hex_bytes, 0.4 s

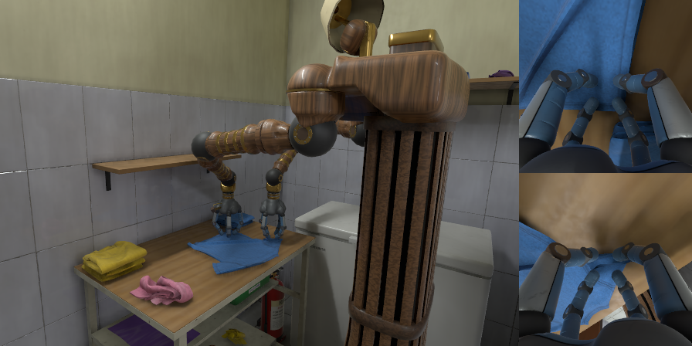R 77 551 1418, 0 100 0, 76 -1 -65, 40, tips 0 -30 179, 30 0 178, 0 29 179, -29 0 178. L -146 572 1482, 1 100 0, -99 1 -17, 42, tips 0 31 179, 30 0 179, 0 -31 179, -30 0 179. Base. Camera 592, 0 17 98, 100 -3 0

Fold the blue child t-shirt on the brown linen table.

801802875800800800CBB8008008008008008008008008008008008007B68127F9800800800C8F800800800800800800800800800800800800800800800
